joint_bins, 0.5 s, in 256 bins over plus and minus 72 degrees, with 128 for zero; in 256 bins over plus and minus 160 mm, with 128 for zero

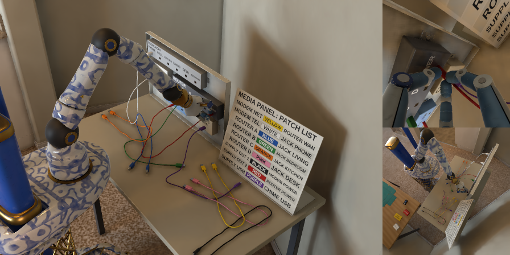R joints 3 35 -21 112 -52 -15 -124, 632 -188 971, 67 -18 -72, -69 20 -69, 8, tips 0 -17 146, 6 4 142, -9 5 143. Torso joints 571. Base. Camera -569 -1078 2030, 62 50 -60, 63 -78 0

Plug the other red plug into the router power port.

128 128 128 128 128 128 128 39 128 126 129 148 136 134 108 137 134 128 128 128 128
